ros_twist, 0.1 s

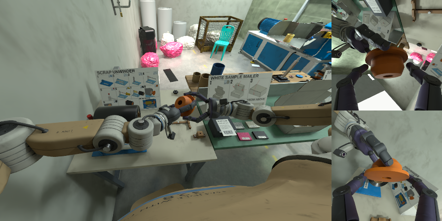R 377 -237 284, 44 90 2, 82 -42 39, 90, tips 0 -54 146, 0 53 146. L 378 -217 297, 50 -82 -28, 61 56 -56, 89, tips 0 54 146, 0 -51 147. Base. Head -21 47. Camera 92 -32 623, 63 -24 -74, -36 -93 0

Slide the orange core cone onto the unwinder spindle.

right_twist: {linear: {x: 0.000, y: 0.000, z: 0.000}, angular: {x: 0.00, y: 0.00, z: 0.00}}
right_gripper: {position: 0.076}
right_thumb: {thumb_x: 0.000, thumb_y: 0.000, thumb_z: 0.000}
right_index: {index_x: 0.000, index_y: 0.000, index_z: 0.000}
left_twist: {linear: {x: 0.000, y: 0.000, z: 0.000}, angular: {x: 0.00, y: 0.00, z: 0.00}}
left_gripper: {position: 0.088}
left_thumb: {thumb_x: 0.000, thumb_y: 0.000, thumb_z: 0.000}
left_index: {index_x: 0.000, index_y: 0.000, index_z: 0.000}
cmd_vel: {linear: {x: 0.000, y: 0.000}, angular: {z: 0.00}}
head: {pan: 0.00, tilt: 0.00}
